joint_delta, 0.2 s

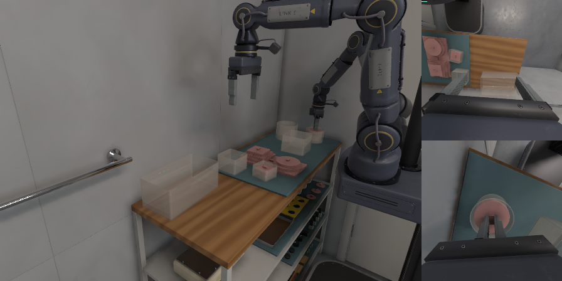R joints 13 34 -25 98 -5 40 -54, 421 -436 91, 0 0 -100, -42 91 0, 11. L joints 11 7 -2 80 -19 89 -14, 406 398 387, 0 0 -100, 0 100 0, 110. Torso joints 575. Base. Camera -11 1080 534, 59 -73 -34, -78 -63 0

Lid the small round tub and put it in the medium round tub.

R503507501501501492499489 L500500500500500500500500 B500500500
